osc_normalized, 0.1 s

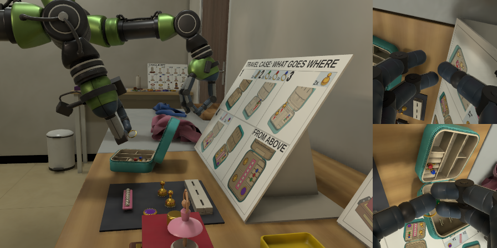R 466 -50 894, 23 57 -79, -40 80 45, 0, tips 0 -8 128, 12 5 129, -12 8 131. L 606 166 924, -17 -24 -96, 94 26 -23, 5, tips 0 12 145, 12 -18 147, -12 -2 143. Base. Camera 633 -632 1040, -6 98 -20, 100 7 3

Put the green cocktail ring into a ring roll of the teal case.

[0.007, 0.009, 0.003, 0.094, 0.016, -0.092, 1.00, 0.000, 0.000, 0.000, 0.000, 0.000, 0.000, 0.000, 0.000, 0.000, 0.000, 0.000, 0.000, 0.000, 0.000, 0.000, 0.92, 0.000, 0.000, 0.000, 0.000, 0.000, 0.000, 0.000, 0.000, 0.000, 0.000, 0.000, 0.000]
